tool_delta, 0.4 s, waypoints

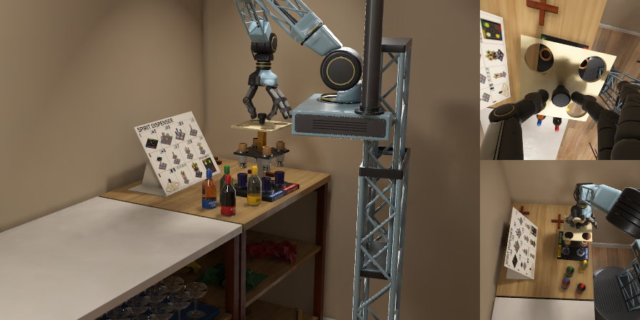R 90 510 2798, -2 100 -7, 93 -1 -38, 42, tips 0 -34 176, 30 109 169, 0 31 178, -30 111 168. Base. Camera 827, 0 24 97, 100 -1 0

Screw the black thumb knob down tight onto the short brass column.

R500500501497509412501t500499500i500515489m500500500r500513491
